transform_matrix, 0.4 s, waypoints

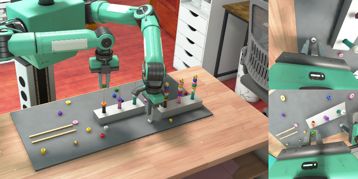R 598 -106 183, 0 0 -100, 50 87 0, 17. L 745 29 48, 0 -1 -100, -94 35 -1, 29. Camera 1613 -985 1035, -58 60 -54, 70 71 4
right matrix: -0.868 0.496 -0.003 0.598 0.496 0.868 0.000 -0.106 0.003 -0.002 -1.000 0.183; gripper: 0.017
left matrix: -0.346 -0.938 0.002 0.745 -0.938 0.345 -0.011 0.029 0.010 -0.006 -1.000 0.048; gripper: 0.029

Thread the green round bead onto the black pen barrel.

right matrix: -0.859 0.512 -0.001 0.597 0.512 0.859 0.004 -0.106 0.003 0.003 -1.000 0.146; gripper: 0.015
left matrix: -0.197 -0.980 0.001 0.744 -0.980 0.197 -0.011 0.028 0.010 -0.003 -1.000 0.040
